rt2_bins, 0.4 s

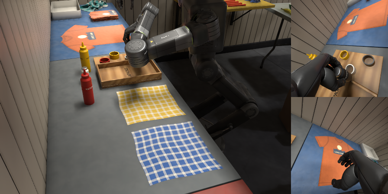R 413 -399 241, 0 0 -100, 98 -18 0, 54, tips 15 12 124, 21 81 126, 4 81 125, -12 82 122, -28 84 109. L 368 -44 134, 0 0 -100, -91 41 0, 30, tips 15 -24 124, 21 -69 126, 4 -68 125, -12 -62 122, -28 -64 109. Base. Camera 347 1273 688, -3 -82 -57, -100 4 0

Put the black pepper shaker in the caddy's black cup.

0 128 128 128 128 128 128 111 128 128 128 128 128 128 128 128 128 128 128 128 128 128 128 112 62 125 128 128 111 216 128 128 128 128 128 128 128 128 128 128 128 128 128 128 128 128 128 128
